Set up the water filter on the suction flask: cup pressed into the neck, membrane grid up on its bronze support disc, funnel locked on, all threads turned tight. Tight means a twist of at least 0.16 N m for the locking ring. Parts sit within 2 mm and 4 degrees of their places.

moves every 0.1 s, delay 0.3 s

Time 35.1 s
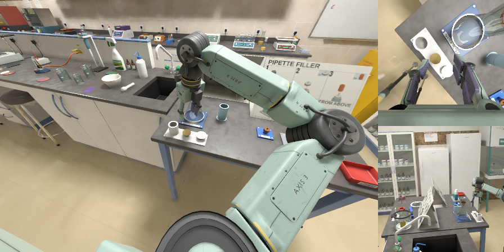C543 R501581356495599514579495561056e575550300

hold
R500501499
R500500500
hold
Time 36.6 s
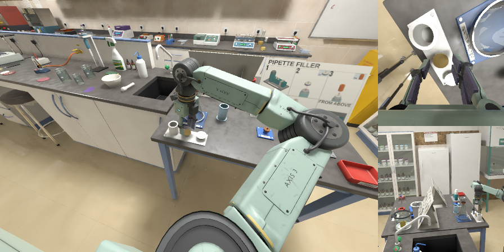C543 R499597353499600501569500572050e573554303

hold
R500500500500500500483
hold
hold
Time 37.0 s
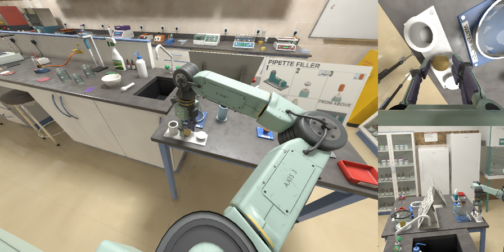C543 R499600353499600501569500572050e574556303

hold
hold
hold
R500500500500500500492
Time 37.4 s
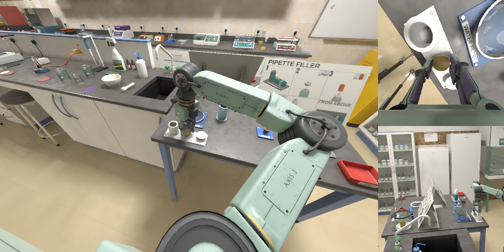C543 R499600353499600501569500572039e574556303

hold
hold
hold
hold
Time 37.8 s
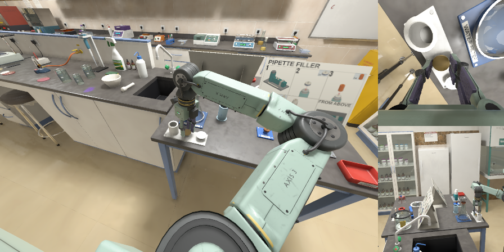C543 R499600353499600501569500572038e574556303

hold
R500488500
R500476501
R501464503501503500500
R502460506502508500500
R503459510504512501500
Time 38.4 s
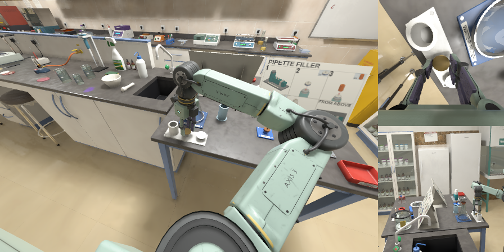C543 R499597353499600501569500572038e573555303

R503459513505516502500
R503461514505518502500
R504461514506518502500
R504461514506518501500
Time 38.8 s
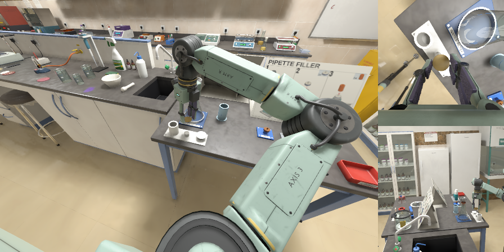C543 R500580356498600505578498563039e571546302

R504461514506518501500
R503462514505517502500
R504463516505517502500
R506469522502515501504
